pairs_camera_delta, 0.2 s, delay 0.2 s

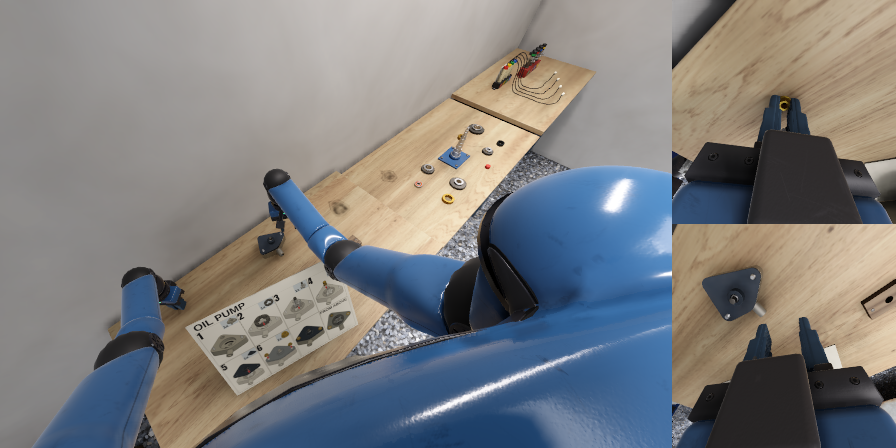R -170 6 915, 0 57 82, 97 -19 13, 37. L -552 285 892, 0 57 82, 100 1 0, 12. Base. Head -28 55. Camera 910, 0 -57 -82

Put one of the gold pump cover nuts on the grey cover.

R: position x=+0 y=+0 z=+0 | L: position x=+13 y=-36 z=-18 rotation rx=+0.0 ry=-6.6 rz=-9.4 grip=-12 | base forward=+0 left=+0 turn_left=+0.0 | head pan=+0.1 tilt=+0.0
